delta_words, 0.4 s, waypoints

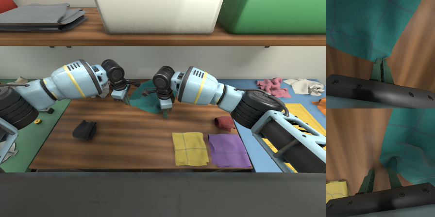R 8 476 316, 2 100 -9, -17 9 98, 34. L -204 478 389, 0 100 3, -15 3 -99, 5. Base. Head 0 54. Camera 1271, 0 81 58, 100 0 0

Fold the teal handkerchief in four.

R left 4 down 2 near 30 tipaway 0 close 1 L down 3 tipaway 0 open 2 E500500
